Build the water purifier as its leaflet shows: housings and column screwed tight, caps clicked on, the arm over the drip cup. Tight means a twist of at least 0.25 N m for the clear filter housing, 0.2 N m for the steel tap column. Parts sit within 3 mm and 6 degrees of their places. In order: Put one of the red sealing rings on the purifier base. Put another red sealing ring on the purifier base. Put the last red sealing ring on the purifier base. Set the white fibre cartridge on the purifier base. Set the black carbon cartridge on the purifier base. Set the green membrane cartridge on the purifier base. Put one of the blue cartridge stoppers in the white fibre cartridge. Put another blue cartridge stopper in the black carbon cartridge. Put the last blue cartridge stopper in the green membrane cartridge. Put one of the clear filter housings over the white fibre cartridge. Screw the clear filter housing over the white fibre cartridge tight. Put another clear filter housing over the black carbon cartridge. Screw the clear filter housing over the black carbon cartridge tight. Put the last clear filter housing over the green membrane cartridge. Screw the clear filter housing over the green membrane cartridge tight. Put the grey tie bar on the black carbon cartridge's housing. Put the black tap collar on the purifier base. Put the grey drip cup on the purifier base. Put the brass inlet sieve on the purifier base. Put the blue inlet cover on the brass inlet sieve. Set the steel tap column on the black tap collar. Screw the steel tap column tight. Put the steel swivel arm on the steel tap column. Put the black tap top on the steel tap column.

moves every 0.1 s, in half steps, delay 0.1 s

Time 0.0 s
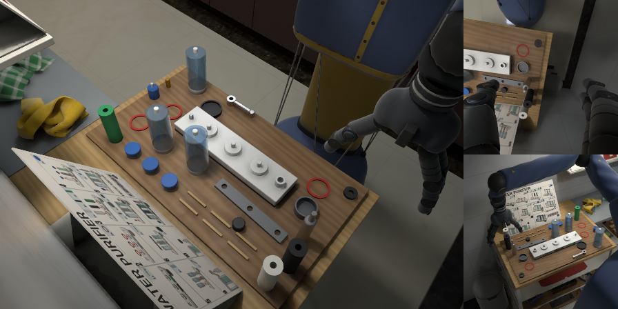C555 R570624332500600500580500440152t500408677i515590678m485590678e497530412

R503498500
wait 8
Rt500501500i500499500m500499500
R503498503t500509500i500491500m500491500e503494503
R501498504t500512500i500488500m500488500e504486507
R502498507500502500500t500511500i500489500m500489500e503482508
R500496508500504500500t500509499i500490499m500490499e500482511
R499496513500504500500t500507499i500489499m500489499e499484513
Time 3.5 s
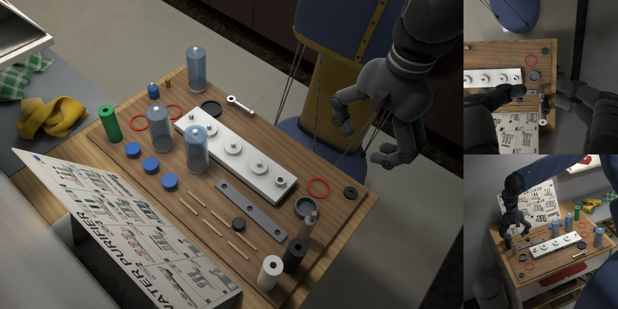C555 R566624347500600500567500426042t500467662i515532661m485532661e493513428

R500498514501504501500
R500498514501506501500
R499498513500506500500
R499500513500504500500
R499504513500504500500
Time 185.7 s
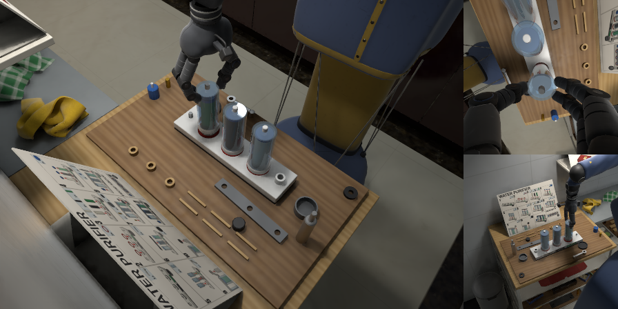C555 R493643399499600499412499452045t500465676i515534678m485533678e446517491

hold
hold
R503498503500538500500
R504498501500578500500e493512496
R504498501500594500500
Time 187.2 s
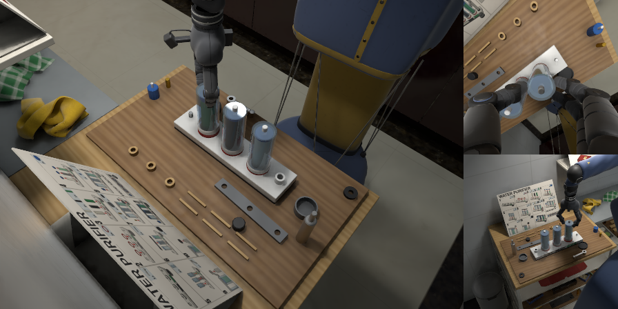C555 R493643398499600501504499600045t500465676i515533678m485532677e442525488

R500498503500598500500
R500498503500598500500e492516500
R500498503500598500500
R499498504501598499500e490516504
R499498504501598499500
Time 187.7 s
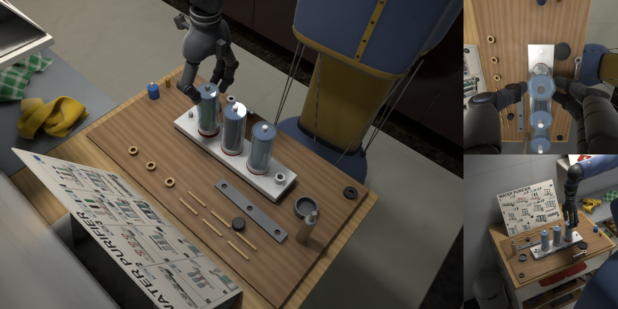C555 R493643397501600500582499557045t500465676i515533678m485532678e440529489

R499500504501598501500
R500500506501596501500e490516502
R500498506500596500500
R500498506500598500500e489516509
R500500506501596499500
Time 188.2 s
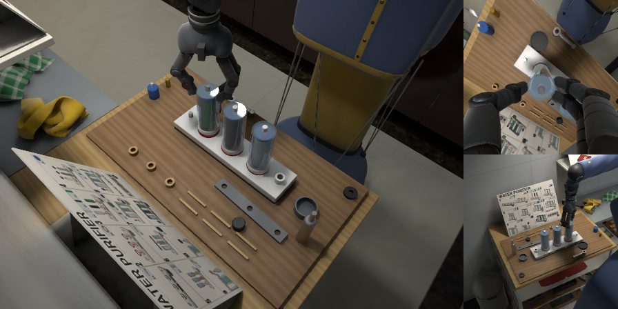C555 R492643398501600500595499470045t500465676i515534678m485533678e437533489

R502500507501594499500e492516503
R502498507501594501500
R503498506501594501500
R503500506500592500500e496508504
R503500506500590500500e510478507
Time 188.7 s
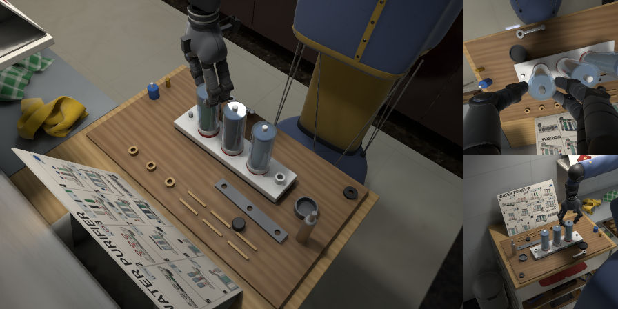C555 R492643398501600499537499407045t500466676i515535678m485533678e436535490

R504500504501590499500t500521493i500481495m500482495e510480504
R504500504501592499500t500510497i500491498m500492498
R504500504500592500500t500499500i500501500m500501500e494512500
R504500504501580501500t500498500i500502500m500502500
R503500503501546501500t500497500i500503500m500503500
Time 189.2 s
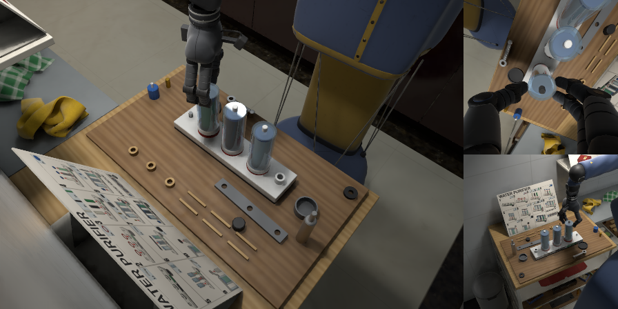C555 R493643399500600499457499410049t500464676i515537678m485535678e437533490

R503500503500516500500t500497500i500503500m500503500
hold
hold
R503494500500460500500e503496503
R501490499500420500500
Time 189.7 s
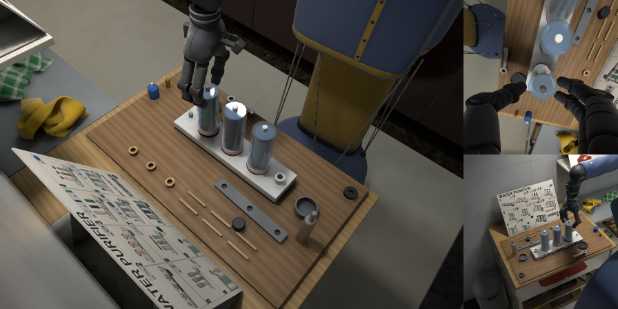C555 R492643399500600499461499408055t500462676i515540678m485538678e437533490

R501490499500404500500e506492503
R501492499501404501500t500499500m500501500e506488503
R501494499500406500500e506490500
R504496499500406500500t500498501
R503498500500404500500e504492501
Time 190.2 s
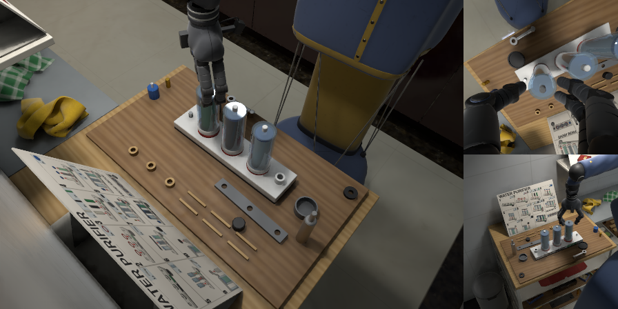C555 R492642399501600500548499412056t500461676i515540678m485539678e439530490

R503498500500404500500
R503494497499406501500
R503496497499406501500e507488498
R504498499500406500500
R504496499500406500500e507490498
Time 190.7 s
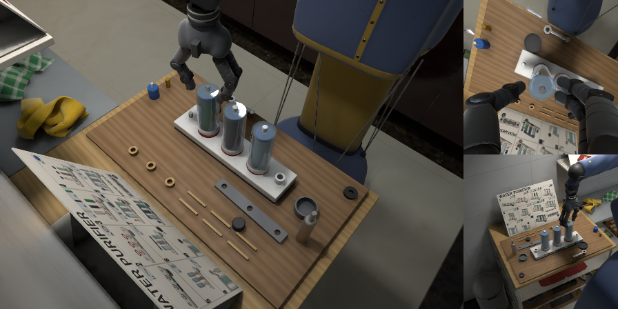C555 R492642398501600501599499483057t500459677i515540678m485539678e441526490

R503496500500406500500
R504496501499404501500e508488500
R506498500499404501500
R506496500500406500500e508488497
R503498500500406500500
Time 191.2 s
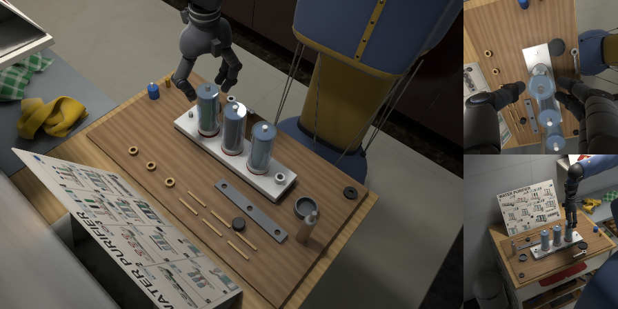C555 R493642398500600501575499567057t500459677i515540678m485539678e444522489

R504498501499406501500e508488500
R504496501499406501500
R504494501500404500500
R504498501500404500500e507490501
R504498501500406500500
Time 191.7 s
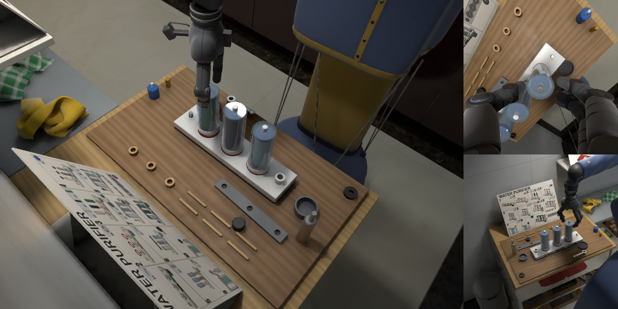C555 R493642398500600501494499600057t500459677i515540678m485539678e446519489

R506496503500406500500e509488503
R503496503499406501500
R503498503499406501500e506490506
R503498503500404500500
R503496500500404500500e507490504
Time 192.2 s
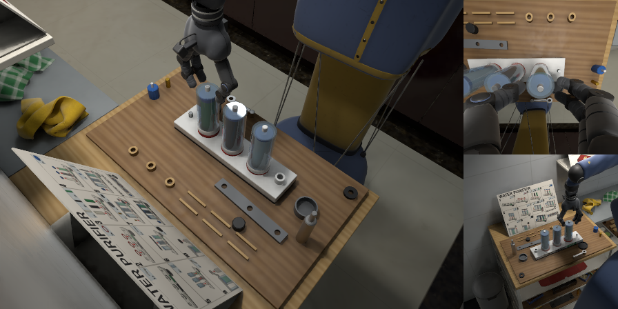C555 R493642399499600500418499557057t500459677i515540678m485539678e448515490

R501498501500406500500
R503500503500406500500t500505500i500495500m500495500
R501502501500406500500e503494503
R501504501500408500500t500505500i500495500
R503500500500438500500t500501500i500495500m500496500
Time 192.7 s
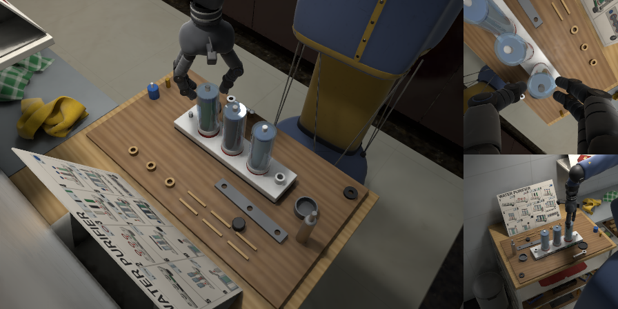C555 R493643399500600500404499473050t500463677i515537678m485535678e450512490

R503498500499476501500i500499500m500496500
Rt500508498i500494499m500495499
R504498501500500500500t500518495i500487497m500489497
Rt500526491i500480494m500483495
R503498500500502500500m500482495
R503496500500532500500t500525492i500479494m500482495e497504500
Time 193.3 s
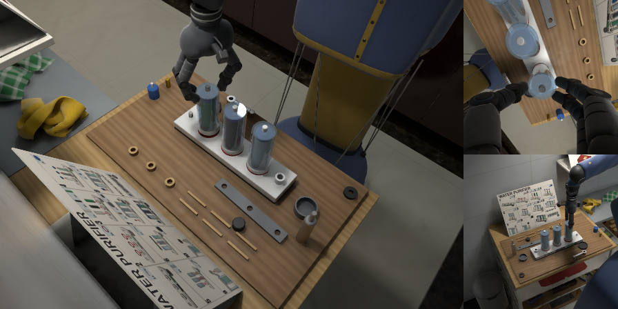C555 R493643399499600499407499463045t500466676i515535678m485533677e450512490

R503496500500570500500
R504496499500590500500i500480495e490514499
R503496497500596500500
R501496499500596500500e489516497
R501498499500596500500
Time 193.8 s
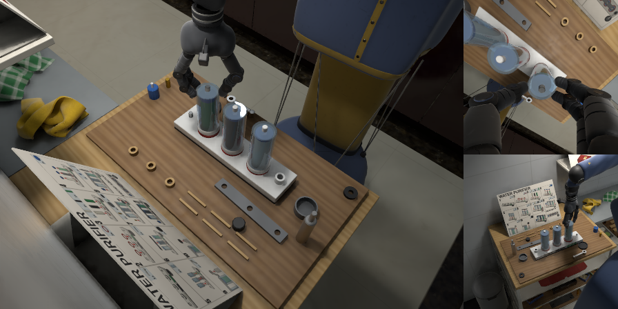C555 R493643399499600500405499531045t500466676i515535678m485532677e449515489

R501498499500596500500e489516497
R500496500500596500500
R500498500500596500500
R499498501500596500500e490516499
R499498501501594501500
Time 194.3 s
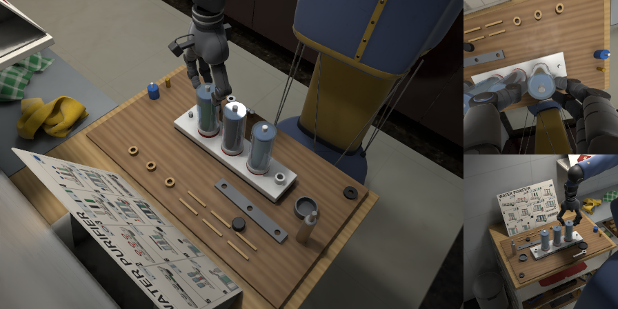C555 R494643398500600500466499594045t500465676i515534678m485532677e446518489

R499498501501594501500
R497498503500596500500e489518503
R497498503500596500500
R499498504501596501500
R499498504501596501500e487518502
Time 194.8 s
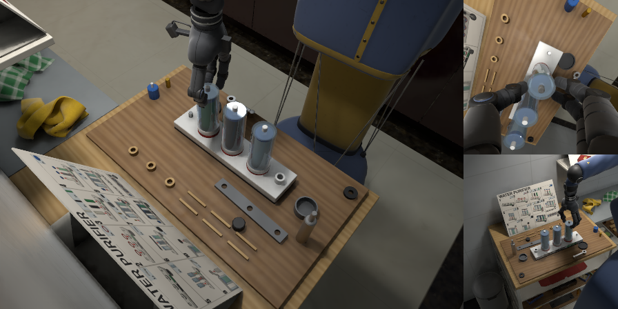C555 R493643397500600501552499585045t500465676i515534678m485532677e444523488

R497498506500596500500
R499498507500596500500e489516506
R499498507503594500500
R500498508503594500500e489516503
R500498508500596500500
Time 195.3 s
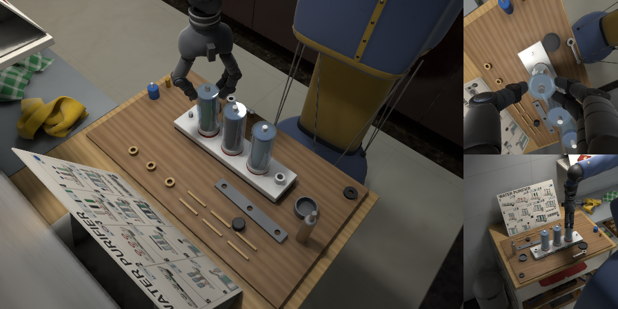C555 R493643397501600501599499513045t500465676i515534678m485532677e441526489

R502498507500596500500e489518506
R503498508501596499500
R503498508501594499500e490516504
R504498507500594500500e492514503
R504498507501596501500e492516500
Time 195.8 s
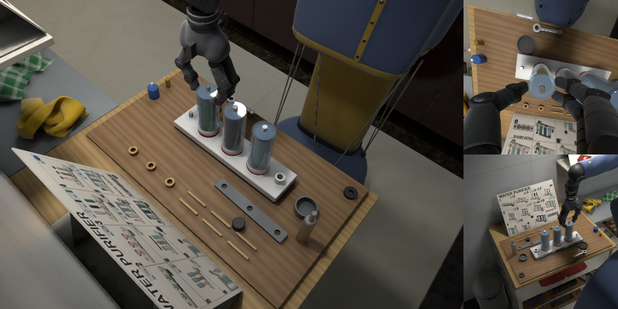C555 R492643398501600500571499430045t500466676i515535678m485533678e439529490

R506498506501596499500e492518503
R506498506501594499500e490516504
R506498506500594500500t500518494i500485496m500486496e492514503
R506498503500594500500t500506499i500495499m500495499e492516500
R506498503500594500500t500499500i500501500m500501500
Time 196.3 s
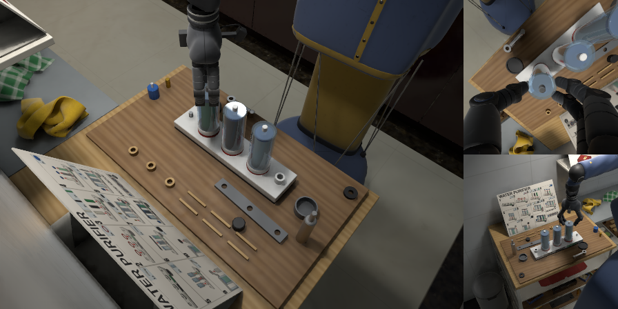C555 R492643399500600499490499401046t500466676i515536678m485533678e437533490

R506498503500570500500t500498500i500502500m500502500
R504498501500532500500t500497500i500503500m500503500e499504501
Rt500497500i500503500m500503500
Rt500497500
Ri500501500m500502500
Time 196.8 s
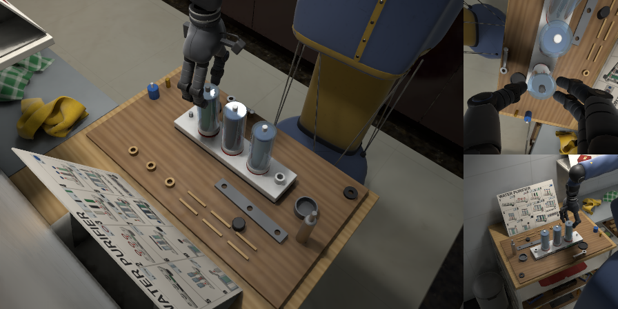C555 R493643399500600499451499413053t500462677i515539678m485537678e437533490

R503496500500476500500t500498500m500502500
R503494500500436500500i500499500
R501492499500412500500e503492506
R500492500500406500500e504488507
R501492499500404500500e506490503
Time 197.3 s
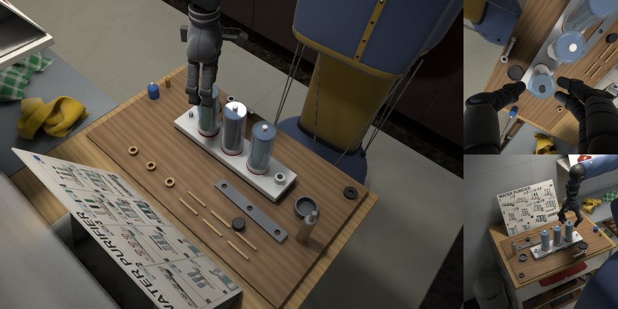C555 R492643399501600499497499400056t500460676i515539678m485539678e438531490

R503496500500404500500e504492501
R503498500500406500500
R503496497499406501500
R503496497499406501500e507492496
R504498499500406500500
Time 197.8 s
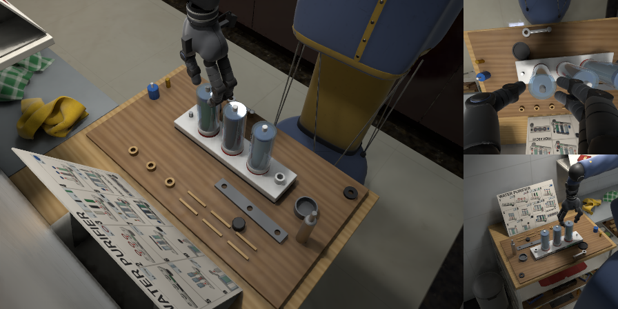C555 R492642398501600500577499436056t500460676i515539678m485539678e440529490

R504498499500404500500e507488498
R503498500499404501500
R503496500499406501500e508490497
R504498499500406500500
R504496499500406500500e508488497
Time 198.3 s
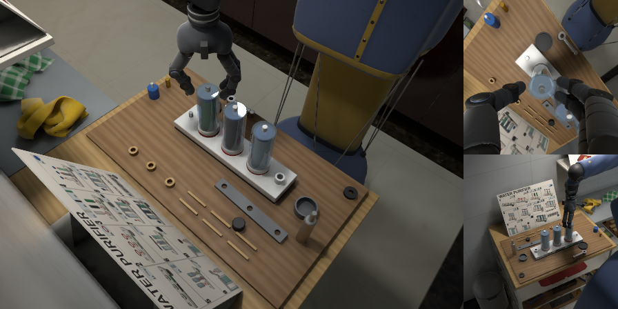C555 R492642398501600501598499520056t500460676i515539678m485539678e442525489

R506496500499404501500
R506496500499404501500e508486500
R504498501500406500500
R504498501500406500500e507490501
R504498501500406500500
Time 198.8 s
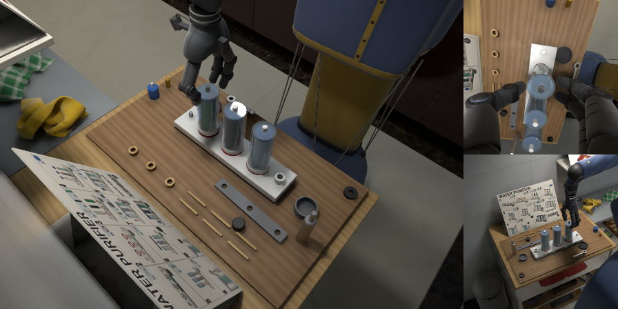C555 R493642398500600501545499589056t500460676i515539678m485539678e445521489

R504496501499406501500e509488503
R504498501499406501500
R506496503500404500500
R503496503500404500500e507488504
R503498503500406500500
